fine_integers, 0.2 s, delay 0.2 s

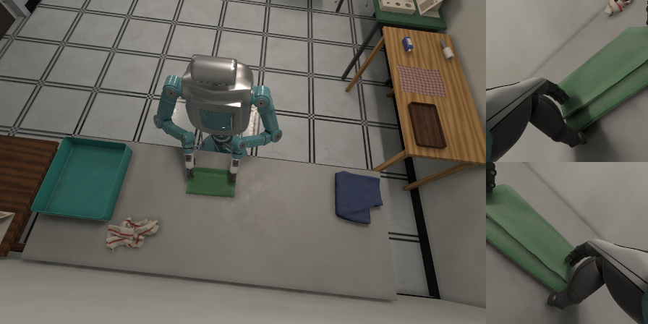R 406 -125 835, 10 4 -99, 99 3 10, 75, tips 15 2 124, 21 92 125, 4 92 125. L 406 125 834, 10 -5 -99, -99 -4 -9, 75, tips 15 -2 124, 21 -91 126, 4 -92 126. Base. Camera 890 155 2195, -39 2 -92, -9 99 6
40610,-12512,83454,21539,22210,1573,7505,1500,174,12436,2129,9174,12539,410,9184,12531,40569,12454,83382,-22372,21529,-1601,7503,1477,-152,12449,2094,-9122,12568,381,-9187,12550,0,0,0

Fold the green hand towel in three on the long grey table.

40218,-12296,82679,21519,22197,979,7492,1512,205,12433,2124,9197,12536,415,9206,12532,40266,12225,82553,-22183,21562,-1082,7508,1482,-137,12447,2088,-9087,12565,386,-9210,12551,-10,0,0
